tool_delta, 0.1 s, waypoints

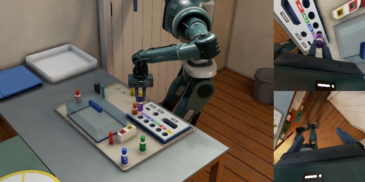R -7 635 2004, 0 100 0, -3 0 100, 110. L 20 848 1302, 0 100 1, -100 0 -7, 19. Base. Camera 985, 0 53 85, 100 0 0

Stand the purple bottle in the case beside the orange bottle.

R500500500 L500499526499501498481 B500500500
